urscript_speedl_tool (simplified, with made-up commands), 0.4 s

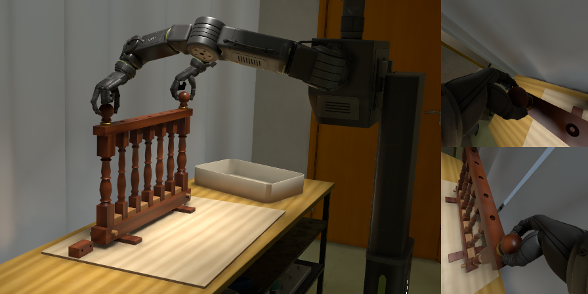R -125 235 2171, 0 100 0, -96 0 -28, 41, tips 12 12 105, 20 66 105, 6 66 106, -8 33 55, -18 33 50. L -326 234 1720, 0 100 0, 81 0 59, 41, tips 13 -12 105, 20 -65 105, 5 -65 106, -8 -34 55, -18 -33 50. Base. Camera 658, 1 19 98, 100 -4 0

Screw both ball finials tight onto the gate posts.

right: speedl(in_tool([0.001, -0.003, 0.002, 0.01, 0.00, 1.59]), a=5)
right: rq_move(188)
right: set_thumb([0.004, 0.047, -0.011])
right: set_index([-0.004, -0.018, -0.005])
right: set_middle([-0.002, -0.013, -0.007])
right: set_ring([0.000, 0.000, -0.008])
right: set_little([0.002, 0.000, -0.003])
left: speedl(in_tool([-0.001, 0.001, 0.001, -0.01, 0.01, 1.59]), a=5)
left: rq_move(186)
left: set_thumb([0.004, -0.054, -0.012])
left: set_index([-0.002, 0.015, -0.005])
left: set_middle([0.000, 0.016, -0.010])
left: set_ring([0.000, 0.000, -0.004])
left: set_little([0.003, 0.001, -0.004])
set_base([0.000, 0.000, 0.000])
